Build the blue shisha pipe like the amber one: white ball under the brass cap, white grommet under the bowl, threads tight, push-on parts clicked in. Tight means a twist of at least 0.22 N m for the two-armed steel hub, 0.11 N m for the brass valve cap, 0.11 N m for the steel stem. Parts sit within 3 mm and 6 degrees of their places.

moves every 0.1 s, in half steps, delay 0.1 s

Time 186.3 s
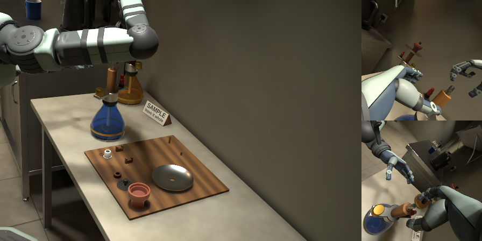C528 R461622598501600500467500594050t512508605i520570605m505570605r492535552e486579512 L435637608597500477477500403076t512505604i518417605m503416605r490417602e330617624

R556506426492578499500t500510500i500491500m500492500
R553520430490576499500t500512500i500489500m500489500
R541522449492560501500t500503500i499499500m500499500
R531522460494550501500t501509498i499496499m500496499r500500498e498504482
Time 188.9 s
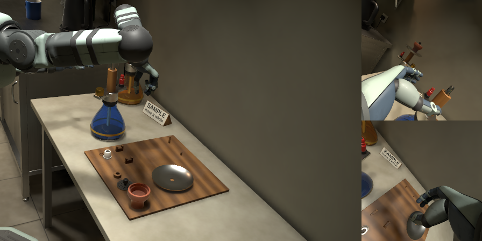C528 R490637565487599492585515551026t513520605i520559605m505559605r492534555e483575495 L435637608597500477477500403076t512505604i518417605m503416605r490417602e330617624

hold
hold
R498508498499506504500
R499518496499514508500
R501534492498528516500
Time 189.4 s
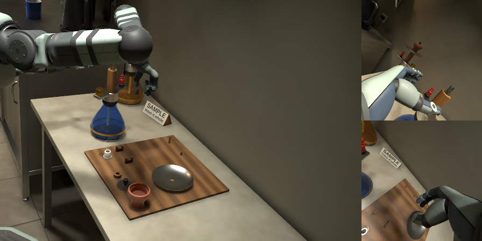C528 R490638565486599492586516549026t513520605i520559605m505559605r492534555e483576495 L435637608597500477477500403076t512505604i518417605m503416605r490417602e330617624

R505548489499540524500
R510562483498550528500
R513570477498560528500
R520572470497564526500e504506513
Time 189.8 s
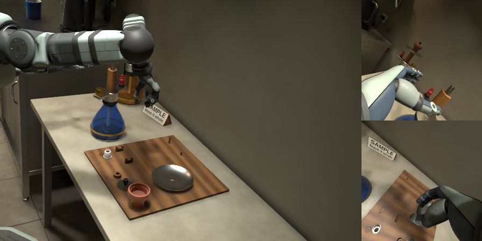C528 R491648563469595497592531524026t513520605i520559605m505559605r492534555e484577497 L435637608597500477477500403076t512505604i518417605m503416605r490417602e330617624

R525570463495566522500e505510511
R532564458494566515500e505516505
R535564450494566513500e503512506
R542560441493566507500
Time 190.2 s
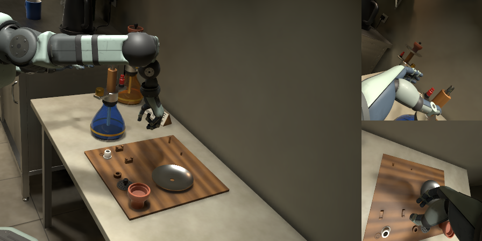C528 R496664556455588513585547478026t513520605i520559605m505559605r492534555e485580499 L435637608597500477477500403076t512505604i518417605m503416605r490417602e330617624

R548554436492566503500
R552548426490566501500e503520494
R554540422490562497500e502512500
R557532418489558491500e501510496
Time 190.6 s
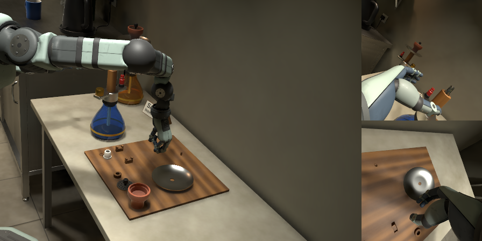C528 R507677543462588529561548437026t513520605i520559605m505559605r492534555e486585498 L435637608597500477477500403076t512505604i518417605m503416605r490417602e330617624

R557524418489554489500e501504504
R554518422490548487500
R550516426490542487500
R537516444493532489500
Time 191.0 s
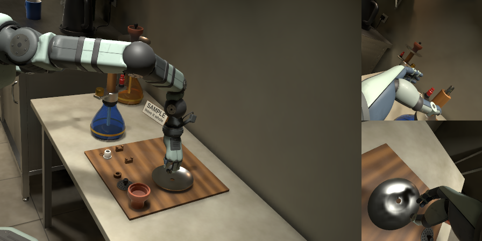C528 R523684524484593534530538413026t513520605i520559605m505559605r492534555e486587497 L435637608597500477477500403076t512505604i518417605m503416605r490417602e330617624

R525518461495522491500
R511516479497510496500
R501512492
R496504498
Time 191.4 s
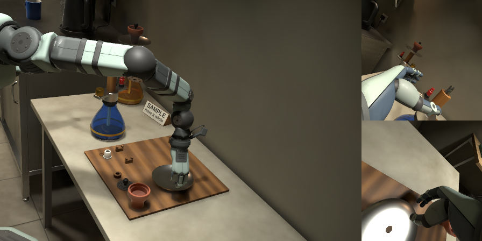C528 R528688517493594533520534408026t513520605i520559605m505559605r492534555e487589498 L435637608597501477477500403076t512505604i518417605m503416605r490417602e330617624

R496500498
hold
hold
R498506498
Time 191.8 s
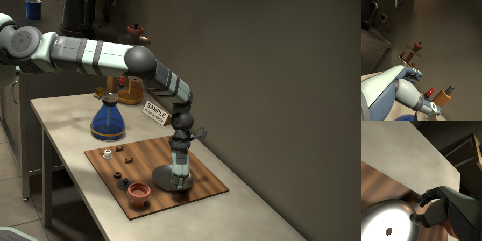C528 R528689517493594533520534408026t513520605i520559605m505559605r492534555e487590499 L435637608597500477477500403076t512505604i518417605m503416605r490417602e330617624

R498516498
R500526498
R500532498
R498528498
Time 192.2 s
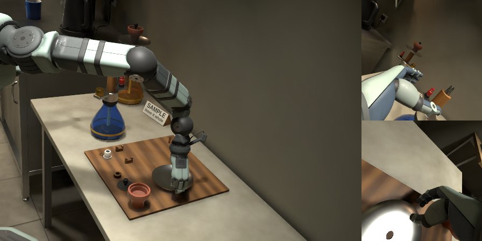C528 R529694517493594533520534408026t513520605i520559605m505559605r492534555e487591502 L435637608597500477477500403076t512505604i518417605m503416605r490417602e330617624

R498518498
R498508498
hold
hold
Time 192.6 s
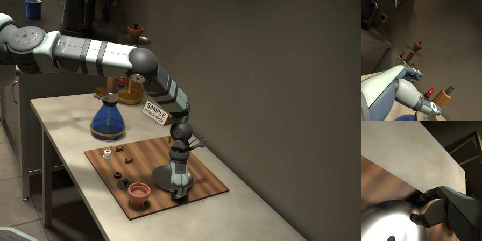C528 R529698517493594533520534408026t513520605i520559605m505559605r492534555e488592505 L435637608597500477477500403076t512505604i518417605m503416605r490417602e330617624

Rt500502500i500499500m500499500
Rt500504499
R496498499t501512497i500495499m500495498r500500499
Rt500501500i500498500m500498500r500499500
Rt500506498i500497499m500497499r500500499
Rt499496501i500501500m500501501r500500501
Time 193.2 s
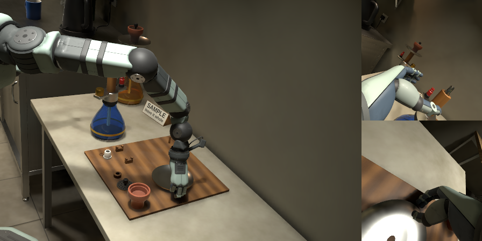C528 R529698517493594533520534408015t513528603i520555605m505555604r492534555e488592505 L435637608597500477477500403076t512505604i518417605m503416605r490417602e330617624

R498498498t500499501i500498501m500498501
Rt500503500i500498500m500498500r500500499
Rt500498500i500501500m500499500r500500499
R496498499t500501500i500498500m500497500r500500501
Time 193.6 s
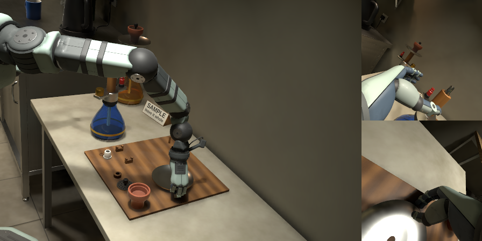C528 R529698517493594533520534408014t513527604i520553605m505554605r492534555e488593505 L435637608597500477477500403076t512505604i518417605m503416605r490417602e330617624

Ri500499500m500499500r500500501
Rt501509498i499495499m500496499r500500499
R498498498t500499500i500499500m500499500r500500499
Rt500499500r500500501
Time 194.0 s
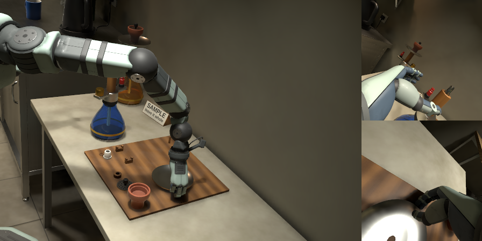C528 R529698517493594533520534408008t513530603i519551605m505551604r492534555e488593505 L435637608597500477477500403076t512505604i518417605m503416605r490417602e330617624

Rt500506498i500497499m500497499r500500499
R496498499t500498501i500500501m500499500r500500501
Rt500499501i500499500
Rt501507498i499496499m500496499r500500499
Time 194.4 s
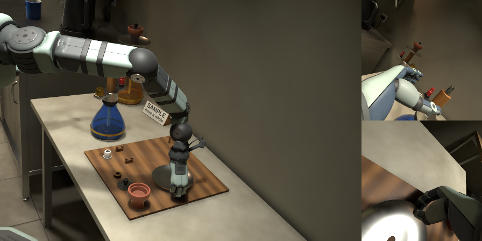C528 R529698517493594533520534408007t513530603i520551605m505550604r492534555e488593505 L435637608597500477477500403076t512505604i518417605m503416605r490417602e330617624

Rt500498501i500499500m500500501r500500501
Rt500502500i500498500m500499500r500500499
Rt500508497i500495498m500496498r500500498
R498498498t502520491i499489496m499490495
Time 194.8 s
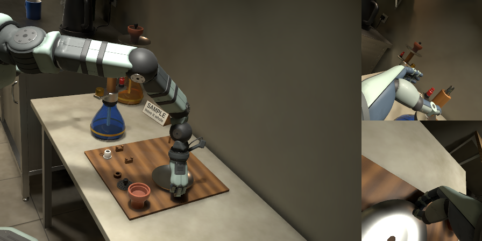C528 R529698517493594533520534408002t513533603i519547604m505548604r492534554e488593505 L435637608597500477477500403076t512505604i518417605m503416605r490417602e330617624

Rt499497501i501501501m500501501r500500501
Rt500499501i500501501m500500501
Rt501509496i499496498m500496498r500500499
Rt502513495m500494497
